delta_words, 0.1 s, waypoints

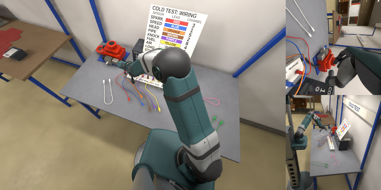R -120 632 597, 18 67 72, -95 -7 30, 13, tips 17 27 106, 17 67 108, 6 44 74. Base. Head 21 61. Camera 840, 0 88 48, 100 0 0

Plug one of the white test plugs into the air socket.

R left 65 down 11 away 4 tipnear 6 ccw 1 tipleft 2 close 1t499500500i500500500m500500500 B500500500 E497499
